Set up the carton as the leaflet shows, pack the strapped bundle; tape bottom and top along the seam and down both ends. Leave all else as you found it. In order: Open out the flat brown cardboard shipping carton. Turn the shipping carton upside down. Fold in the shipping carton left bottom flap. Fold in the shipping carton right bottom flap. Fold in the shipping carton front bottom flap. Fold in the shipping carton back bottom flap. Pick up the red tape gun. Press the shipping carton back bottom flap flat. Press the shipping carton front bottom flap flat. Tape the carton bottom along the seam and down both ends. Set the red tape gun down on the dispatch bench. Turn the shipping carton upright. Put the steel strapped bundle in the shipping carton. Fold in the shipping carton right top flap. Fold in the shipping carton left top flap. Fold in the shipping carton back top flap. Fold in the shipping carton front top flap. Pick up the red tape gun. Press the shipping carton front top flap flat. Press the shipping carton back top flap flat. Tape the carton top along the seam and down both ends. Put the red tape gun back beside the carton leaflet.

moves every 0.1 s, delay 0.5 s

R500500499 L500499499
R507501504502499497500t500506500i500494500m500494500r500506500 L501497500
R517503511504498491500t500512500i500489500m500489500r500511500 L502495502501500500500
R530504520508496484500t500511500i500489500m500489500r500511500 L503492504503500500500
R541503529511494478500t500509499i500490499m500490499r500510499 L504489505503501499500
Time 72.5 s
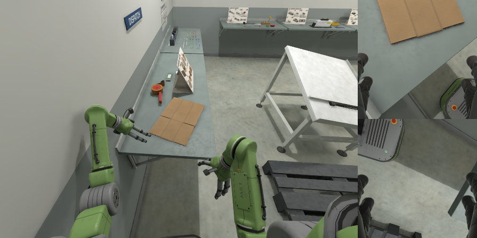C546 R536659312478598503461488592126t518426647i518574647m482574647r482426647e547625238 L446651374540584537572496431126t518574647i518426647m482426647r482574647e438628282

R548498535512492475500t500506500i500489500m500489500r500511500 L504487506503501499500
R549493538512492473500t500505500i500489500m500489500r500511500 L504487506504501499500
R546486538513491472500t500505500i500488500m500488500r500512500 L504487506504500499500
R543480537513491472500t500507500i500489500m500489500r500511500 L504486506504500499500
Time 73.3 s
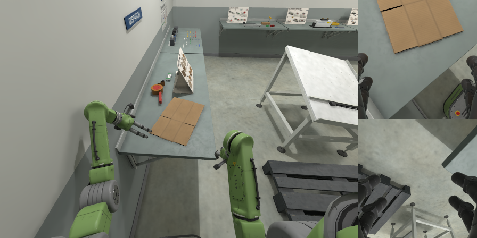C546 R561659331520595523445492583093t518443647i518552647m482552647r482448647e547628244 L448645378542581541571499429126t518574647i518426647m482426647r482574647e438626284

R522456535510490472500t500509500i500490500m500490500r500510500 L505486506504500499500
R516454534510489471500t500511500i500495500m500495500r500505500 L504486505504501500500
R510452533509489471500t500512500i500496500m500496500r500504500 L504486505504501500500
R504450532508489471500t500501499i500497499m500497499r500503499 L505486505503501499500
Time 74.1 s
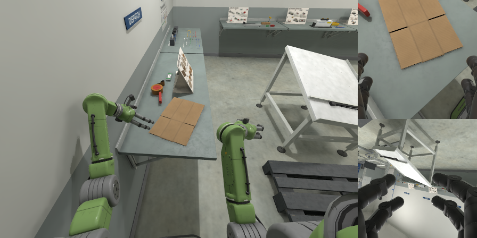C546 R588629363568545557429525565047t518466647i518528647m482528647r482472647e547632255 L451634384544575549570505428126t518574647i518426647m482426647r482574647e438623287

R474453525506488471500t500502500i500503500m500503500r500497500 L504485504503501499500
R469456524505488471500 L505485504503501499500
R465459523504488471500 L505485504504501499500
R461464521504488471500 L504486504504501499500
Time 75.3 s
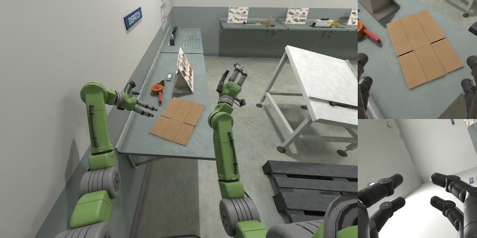C546 R562577396536463586467581548036t518474646i518526646m482526646r482474646e545631271 L457617390549566557568512428126t518574647i518426647m482426647r482574647e439618291

hold
R501499498 L501499498
hold
hold
hold
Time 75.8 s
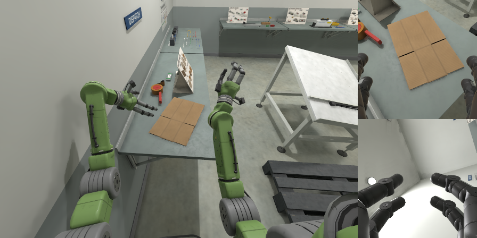C546 R560575397532462587470582548036t518474646i518526646m482526646r482474646e545631272 L457617390548566557568513428126t518574647i518426647m482426647r482574647e439618291

hold
B500499501
B501496503
B502491507
L501499499 B503486510
B504481513
R504500499 B505477516
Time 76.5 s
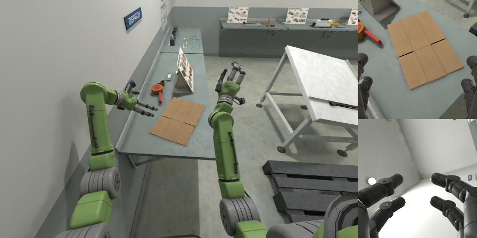C546 R560575396532462587469582548036t518474646i518526646m482526646r482474646e545631271 L457617390548566557568513428126t518574647i518426647m482426647r482574647e439619291

B505473520
B506469523
B508465526
B509461529
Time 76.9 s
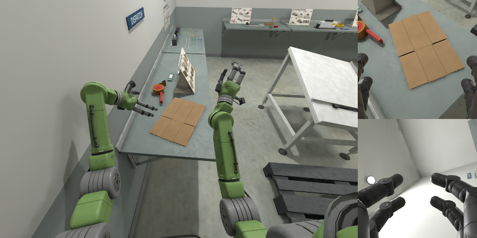C546 R560575396532461587470582548036t518474646i518526646m482526646r482474646e546631271 L457617390549566557568512428126t518574647i518426647m482426647r482574647e439619291

B510457532
B510453535
B511450537
B512447539
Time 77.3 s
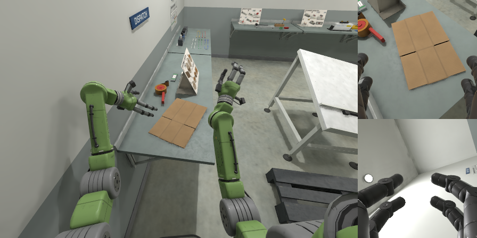C546 R560575396532462587470582548036t518474646i518526646m482526646r482474646e544631271 L457617390549566557568513428126t518574647i518426647m482426647r482574647e438618292

B513445541
B514442543
B515439545
B515437547
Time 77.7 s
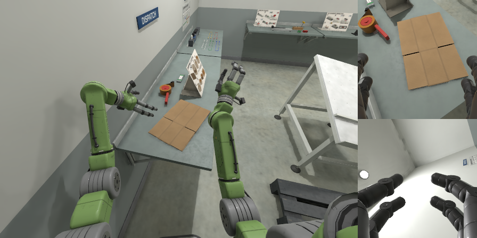C546 R560575396532462587470582548036t518474646i518526646m482526646r482474646e544631270 L457617390549566557568512428126t518574647i518426647m482426647r482574647e437618292

B515436548
B516434549
B516432551
B516431552
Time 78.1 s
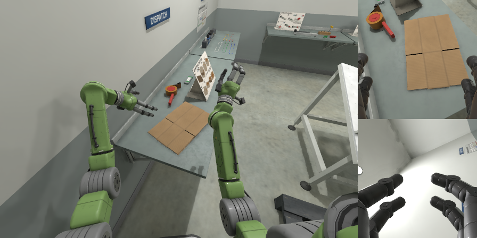C546 R560575397532461587470582548036t518474646i518526646m482526646r482474646e543631270 L457617390549566557568513428126t518574647i518426647m482426647r482574647e437619292

B517431551
B517430551
B517430552
B517431552
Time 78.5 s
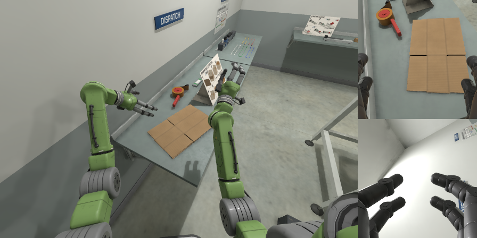C546 R560575397532461587469582548036t518474646i518526646m482526646r482474646e543631270 L457617390549566557568513428126t518574647i518426647m482426647r482574647e436618292

B517431551
B516431551
B516433550
B516434550
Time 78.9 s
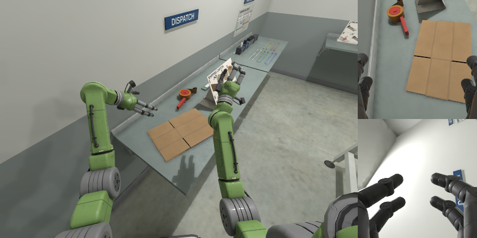C546 R560575397532462587469582548036t518474646i518526646m482526646r482474646e542631270 L457617390548566557568513428126t518574647i518426647m482426647r482574647e436618292

B516436548
B515437547
B514440545
B513442543
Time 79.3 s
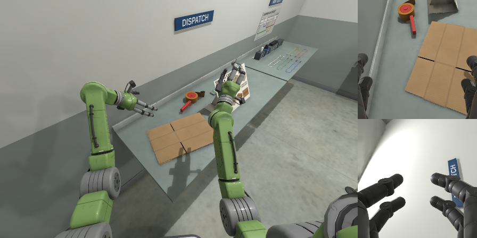C546 R560575397532462587469582548036t518474646i518526646m482526646r482474646e542631270 L457617390548566557568513428126t518574647i518426647m482426647r482574647e436618292

B513445540
B512448538
B511451536
B510454534
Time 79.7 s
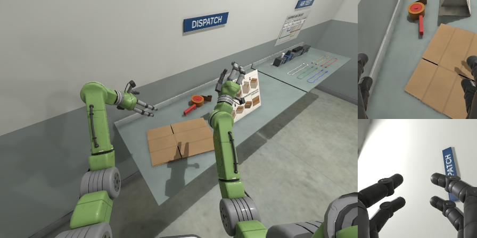C546 R560575397532462587469582548036t518474646i518526646m482526646r482474646e543631270 L457617390548566557568513428126t518574647i518426647m482426647r482574647e436618292

B509458531
B508462529
B508466526
B507470523
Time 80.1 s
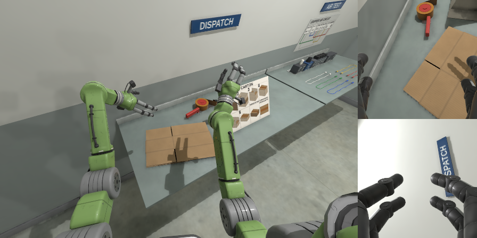C546 R560575396532462587469582548036t518474646i518526646m482526646r482474646e543631270 L457617390548566557568513428126t518574647i518426647m482426647r482574647e436618292

B505474519
B504478516
B504483512
B503487509
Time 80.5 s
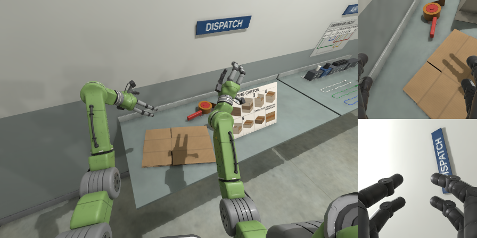C546 R560575396532462587469582548036t518474646i518526646m482526646r482474646e543631270 L457617390548566557568513428126t518574647i518426647m482426647r482574647e437618291

B501492506
hold
hold
hold
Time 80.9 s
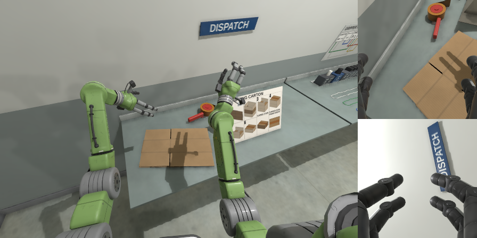C546 R560575396532462587469582548036t518474646i518526646m482526646r482474646e545631271 L457617390548566557568513428126t518574647i518426647m482426647r482574647e438618291

hold
hold
hold
hold
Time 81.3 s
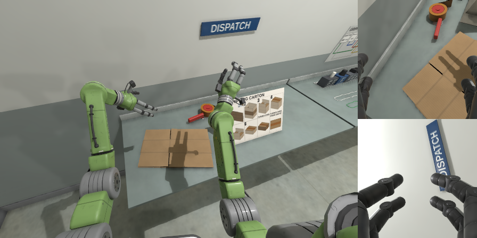C546 R560576396532462587469582548036t518474646i518526646m482526646r482474646e544631271 L457617390548566557568513428126t518574647i518426647m482426647r482574647e438618291

hold
hold
hold
R489493500501498493500 L499501499
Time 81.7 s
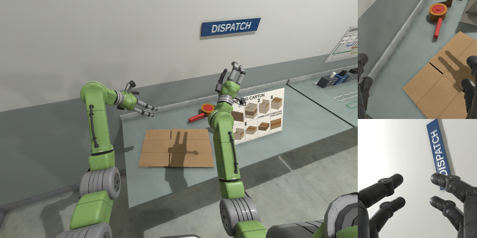C546 R560575396532462587470582548036t518474646i518526646m482526646r482474646e546631271 L457617390549566557568513428126t518574647i518426647m482426647r482574647e439618291

R476486502503495485500 L498504500499499500500
R460483503504492477500 L497507501498498500500
R448483503504490470500 L497509502497498500500
R441488502503489467500 L496510502497499499500
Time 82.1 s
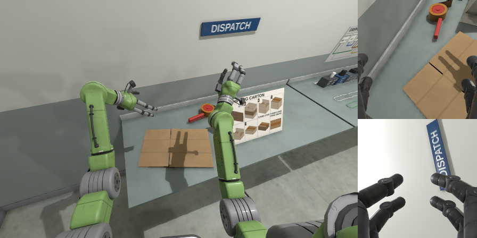C546 R560575396532462587469582548036t518474646i518526646m482526646r482474646e545631271 L457617390548566557568513428126t518574647i518426647m482426647r482574647e439618291

R439495501502488466500 L496511501498499499500
R439504500501487465500 L496510501498498500500
R440512499500487465500 L496510500497498500500
R444522498499487465500 L496511500497498500500
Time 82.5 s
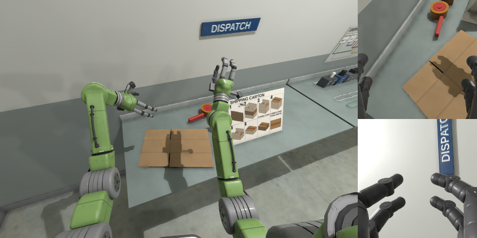C546 R550571398518454587483586549036t518474646i518526646m482526646r482474646e545631273 L456619391548567557569512429126t518574647i518426647m482426647r482574647e438619291

R448530497498488465500 L496512500498498500500
R454538495496488465500 L496511500498498500500
R459543494495488465500 L496511500498498500500
R467549493494489465500 L496511500498498500500
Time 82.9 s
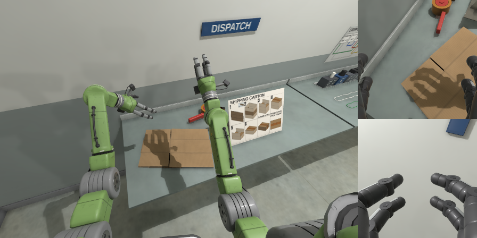C546 R524568399481452586517584551036t518474646i518526646m482526646r482474646e544627274 L455623392547569555571508430126t518574647i518426647m482426647r482574647e438619291

R474553491493489465500 L497511499497498501500
R483556490492490465500 L497511499497498501500
R491556489491491466500 L497511499498498500500
R501556487490491466500 L496511499498499500500
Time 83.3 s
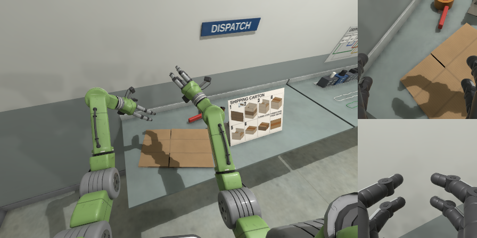C546 R498583398444478580551567554036t518474646i518526646m482526646r482474646e543622275 L453629392546571554573505432126t518574647i518426647m482426647r482574647e438620291

R509555485490492465500 L496511498497499501500
R518553484489493465500 L496511498497498501500
R523549483489494467500 L497511498
R524536485490495473500 L497509498499499500500
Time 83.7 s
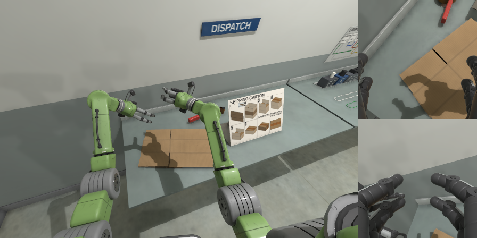C546 R488604395432512572569545557036t518474646i518526646m482526646r482474646e542618277 L451634393544573552574503433126t518574647i518426647m482426647r482574647e438621291

R520524488492497480500 L498507497499499500500
R512511493496498488500
hold
hold
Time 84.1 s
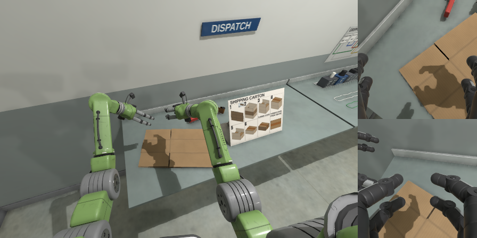C546 R493632389444560558578513562036t518474646i518526646m482526646r482474646e541614278 L449640392542576550576501435126t518574647i518426647m482426647r482574647e438621291

L501499499
R500500499
R501504499e500505502 L501504499e500504503
R501511499e500513502 L501511499e500512503
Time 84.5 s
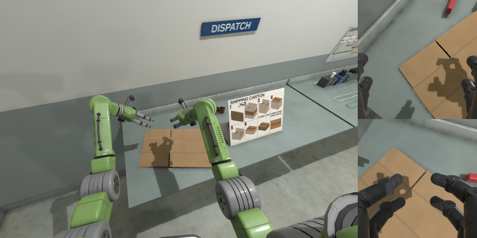C546 R500642384459576549576500565036t518474646i518526646m482526646r482474646e541612279 L448642392542576550577500436126t518574647i518426647m482426647r482574647e438622290

R500519499e500520502 L500519499e500520503
R500525499e500524501 L500524499e500523502
R500529499e500526501 L500529499e500525501
R501526499e500525501 L501527499e500524501
R501523499e500523501 L501523499e500523502
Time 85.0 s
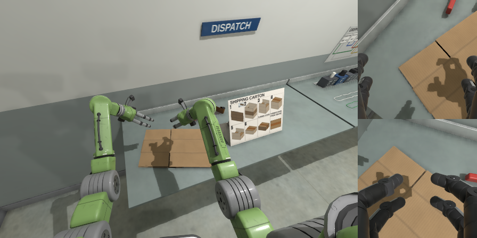C546 R500642384459577549576500565036t518474646i518526646m482526646r482474646e540612280 L448642392541576550577500436126t518574647i518426647m482426647r482574647e438622290

R501521498e500522502 L501520498e500522502
R500516498e499520502 L500516498e500520503
R500508499e499513503 L500508499e499512504
hold
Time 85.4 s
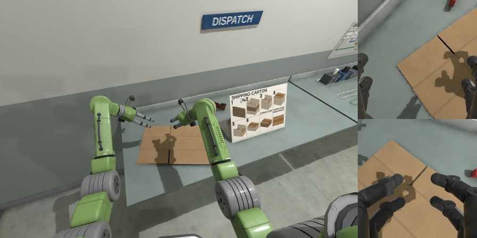C546 R500643384459577549576500565036t518474646i518526646m482526646r482474646e540612279 L448643392542576550577500436126t518574647i518426647m482426647r482574647e438623290

hold
hold
hold
R499521498500494500500 L511505482497506505500
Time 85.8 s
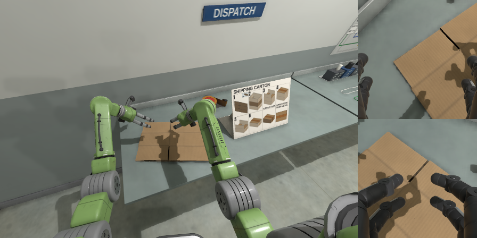C546 R500643384459577549576500565036t518474646i518526646m482526646r482474646e540612279 L448643392541576550577500436126t518574647i518426647m482426647r482574647e438623290

R496542498500488500500 L522510466495512509500
R496552498499486500500 L527512459494514510500
R496548498500486501500 L527512459494514510500
R497536498500491501500 L527512459494515510500
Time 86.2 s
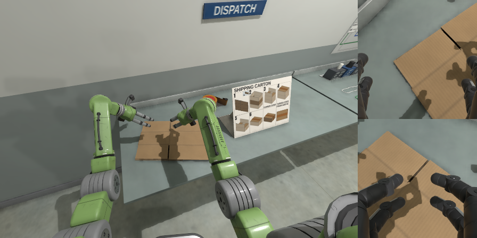C546 R500642384459577549576500565036t518474646i518526646m482526646r482474646e540612280 L448642392541576550577500436126t518574647i518426647m482426647r482574647e437622291

R499521499 L527512459493515510500
R500514499 L526512458493515511500
R501514498 L526512458493515511500
R501515497m500501501 L527513459493515510500
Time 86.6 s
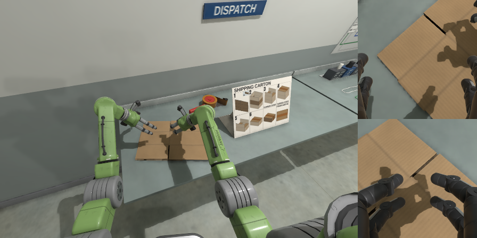C546 R498656384453577542567500574036t518474646i518526646m482526646r482474646e541616281 L455646381539583540568504426126t518574647i518426647m482426647r482574647e441625286

Rr500500501 L527514461493515510500
R501515498m500501502r500500502 L527514461493515510500
L527513461493514510500
Rr500501502 L527513460493514510500
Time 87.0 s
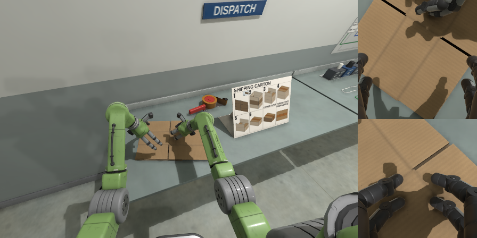C546 R497666384448576539561500580036t518474646i518526646m482525646r482474646e541619283 L465651363533591526550507414126t518574647i518426647m482426647r482574647e447628277

L527514461493515510500
Rm500503502r500502502 L527514461493515510500
L526514462493514510500
Rm500503502 L521514471494511508500
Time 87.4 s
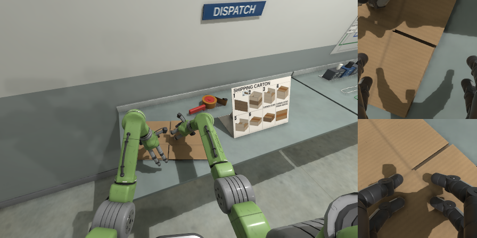C546 R497666386448576540561500579036t518474646i518526646m482525645r482473645e541619285 L476657346522597512529505405126t518574647i518426647m482426647r482574647e453628270

Rm500504502 L514516482496508505500
L507518494498504502500
L502519502
L500512509
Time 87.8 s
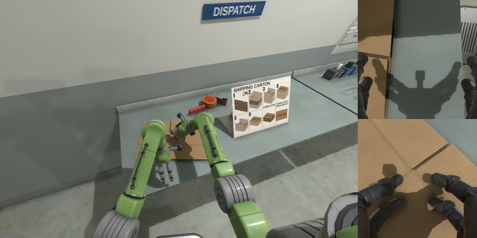C546 R497666386448576539561500579036t518474646i518526646m482525646r482473646e541619285 L485662331510599502511501401126t518574647i518426647m482426647r482574647e457627262

L500506513
Rm500505501 L500502514
R500516498 L500501513
L500500510
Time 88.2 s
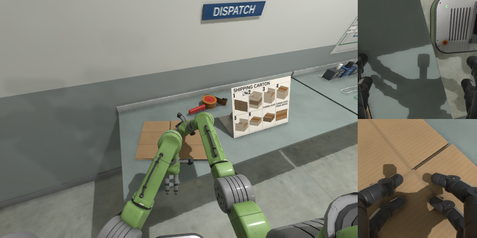C546 R497666386448576539561500579036t518474646i518526646m482525647r482474647e541619286 L493669320499600495496495400126t518574647i518426647m482426647r482574647e458628258

L500499507i500495498m500494498
L500492505i500492497m500491497
L500485505i500490496m500489496
Rr500498501 L500487505i500489496m500488495
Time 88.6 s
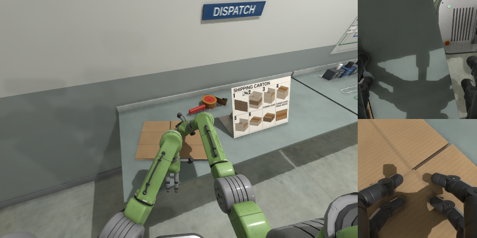C546 R497666386448576539561500579036t518474646i518526646m482525647r482474647e541619285 L493672323500600495497495400126t518574647i518426647m482426647r482574647e459630262

Rm500503502 Li500488495m500487495
Rm500502502 Li500487495m500486494
Rr500497502 Li500486494m500485494
L500497504i500486494m500485493
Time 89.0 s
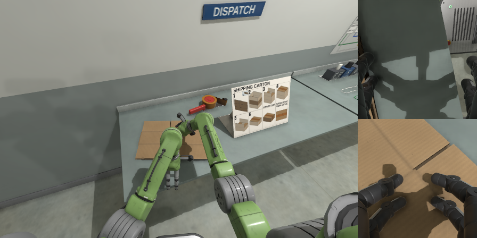C546 R497666386448576540561500579036t518474646i518526646m482527646r482476647e541619286 L493670326500600495497495400125t518574647i518433649m482433649r482574647e460629263

Rr500496501 L500490506i500486494m500485493
Rm500501501r500495501 L500481509i500486494m500485493
R501516496498499499500r500494501 L500476513i500486494m500485493
Rm500499501r500493502 L501477515i500486493m500485493
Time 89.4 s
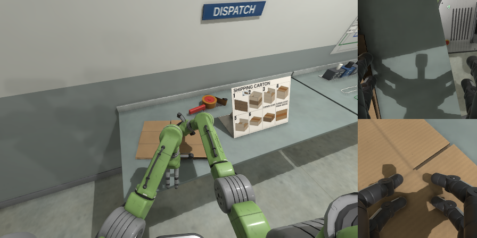C546 R497666386448576540561500579036t518474646i518526646m482527647r482476646e541619285 L493668326500600494496494400126t518574647i518431648m482431649r482574647e460626264

Rm500498500r500492502 L501484514i500486493m500485493
Rm500497500r500491502 L501494511
Rm500496500 L500507509i500485493m500485493
Rr500490502 L500517507
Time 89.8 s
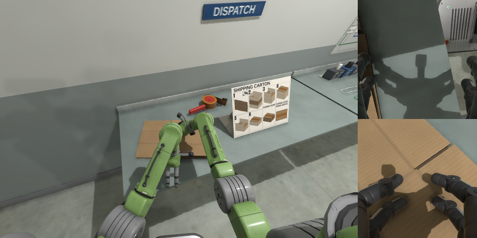C546 R497666386448576540561499579036t518474646i518526646m482528647r482477646e541619285 L493664326500600494496494400126t518574647i518428648m482429647r482574647e461624265

R501516496m500494499r500489502 L500521505
Rm500494499 L500522504i500493496m500494496
Rm500494499r500489502 L500519505i500497499m500498499
Rm500493500r500489503 L500516506i500500501m500501500
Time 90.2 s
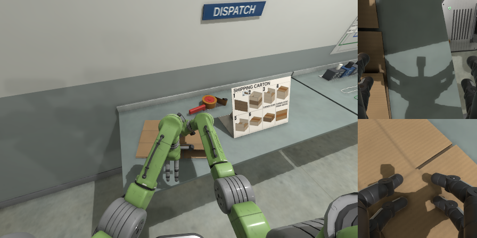C546 R497666386449575541560498580036t518474646i518526646m482530647r482478646e541619285 L493658330500600495497495400126t518574647i518426647m482426647r482574647e462619268

L499515505500500494500i500503501m500502501
R500515494m500493499r500489503 L497515503499499487500i500507503m500503501
R501504494m500493499r500489503 L497511502499499488500i500508503m500503501
R503490494m500493499 Li500506502m500505502e493483493
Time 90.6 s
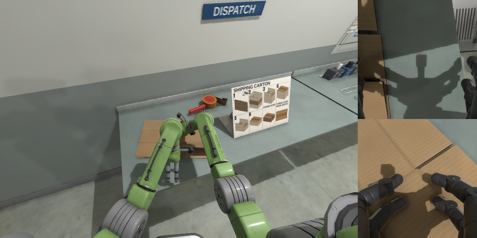C546 R497666386448575541560498580036t518474646i518526646m482529647r482476646e541619285 L493666331500600495496495400126t518574647i518417642m482416642r482574647e462624268

R511480497499502501500m500497499 L498508500497500498500i500504501m500506503
R521476500502504503500m500503500r500499500 Li500504501m500509505
R535486497504505504500r500507498 Lm500511506
R546492496505507505500r500508498 Li500503501m500513506
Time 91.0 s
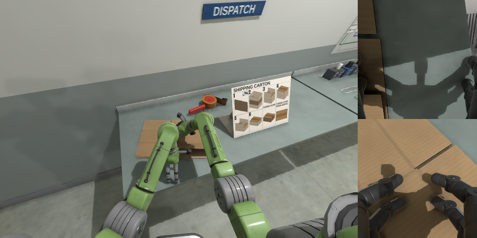C546 R497666386448575540560498580036t518474646i518526646m482528647r482475646e541619285 L493672333508600495497496400126t518574647i518420644m482419643r482574647e460629268

R553497495506509506500m500502500r500507498 Li500502501m500515507
R555498496506509506500 Lm500517507
R555499496506509506500 Lm500519508
R554498496507509506500 Li500501501m500520508
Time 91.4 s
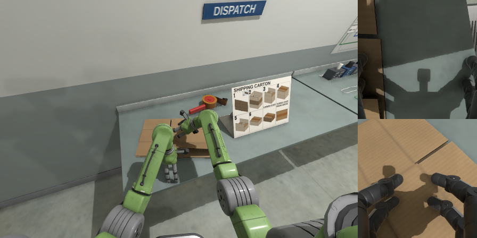C546 R502659384449575541563500578036t518474646i518526646m482522646r482465649e543618282 L493672333513599498496498400126t518574647i518425646m482417642r482574647e459631265

R555498495507509506500 Lm500522508
R556499495507509507500 Lm500523508
R555503496507507507500 Li500499500m500524508
R551508496508504506500 Lm500525508
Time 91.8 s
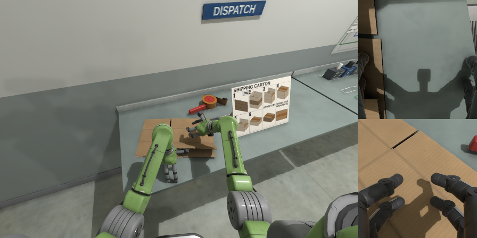C546 R523657383448567553571499570036t518474646i518526646m482526646r482473646e549621273 L493672334513599498497498400126t518574647i518427647m482418643r482574647e458631266

R534507497506502504500 Li500499499m500526508
R514503499 Li500499499m500528508
Lm500529508
Li500497499m500530509
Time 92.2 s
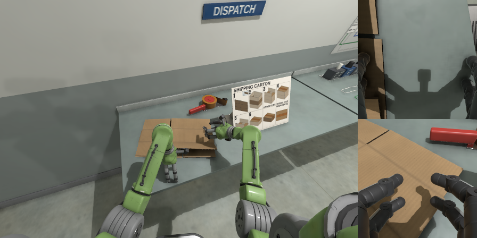C546 R547656381450556566580500560036t518474646i518526646m482526646r482474646e554624266 L493672334513599498497499400126t518574647i518428648m482419644r482574647e458631266

Lm500531509
Li500497498m500532509
R499500499 Lm500533509
R498500500 Li500497498m500534509
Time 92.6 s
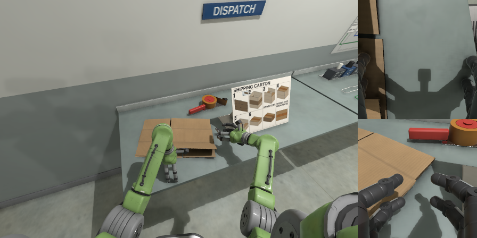C546 R561658380449547572582500557036t518474646i518526646m482526646r482474646e558627266 L493672334513599498497499400126t518574647i518428648m482420644r482574647e458631265

R498500500 Lm500535509
Lm500536509
Li500496498m500536509
Lm500537508
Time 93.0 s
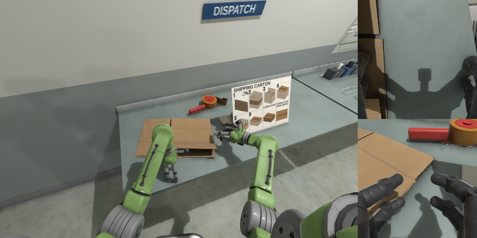C546 R562658380450547572582500557036t518474646i518526646m482526646r482474646e558627266 L493672334513599499497499400126t518574647i518427647m482421644r482574647e458631265

R499504501 Li500496498m500538508
R498514506 Lm500538508
R496523510 Li500496499m500537508
R496527511 Lm500537508
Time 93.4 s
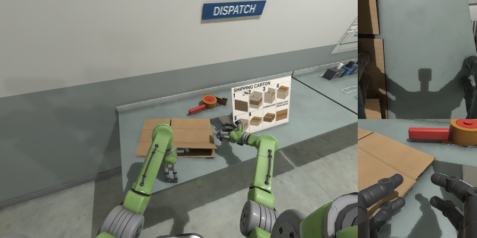C546 R561658380450547572582500557036t518474646i518526646m482526646r482474646e558627266 L493672334513599499496499400126t518574647i518427647m482422645r482574647e458631265

R493523509501500500500 Lm500537508
R487512505501500501500 Lm500537507
R485500500502500501500 Li500499499m500537507
R488491498502500501500r500497501 Li500499499
